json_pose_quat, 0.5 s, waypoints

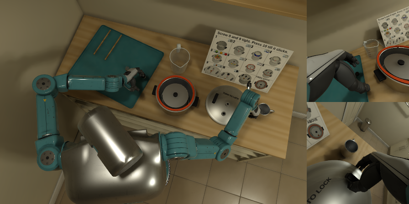R 229 -656 136, 16 27 -95, -49 -81 -32, 51, tips 16 13 124, 21 79 125, 4 79 125. L 425 -106 235, -14 -35 -93, -94 33 1, 72, tips 15 -3 124, 21 -90 125, 4 -90 125. Base. Camera -67 -190 1395, 30 2 -95, -9 -99 -5
{"right": {"position": [0.229, -0.656, 0.136], "rotation": [0.155, -0.951, 0.263, -0.043], "gripper": 0.051, "thumb": [0.016, 0.013, 0.124], "index": [0.021, 0.079, 0.125], "middle": [0.004, 0.079, 0.125]}, "left": {"position": [0.425, -0.106, 0.235], "rotation": [0.159, 0.570, -0.799, 0.104], "gripper": 0.072, "thumb": [0.015, -0.003, 0.124], "index": [0.021, -0.090, 0.125], "middle": [0.004, -0.090, 0.125]}, "base": [0.000, 0.000, 0.000]}

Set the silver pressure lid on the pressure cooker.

{"right": {"position": [0.229, -0.655, 0.137], "rotation": [0.159, -0.951, 0.263, -0.044], "gripper": 0.036, "thumb": [0.014, 0.032, 0.121], "index": [0.020, 0.063, 0.122], "middle": [0.004, 0.070, 0.123]}, "left": {"position": [0.426, -0.161, 0.233], "rotation": [0.178, 0.543, -0.812, 0.120], "index": [0.021, -0.091, 0.125]}}
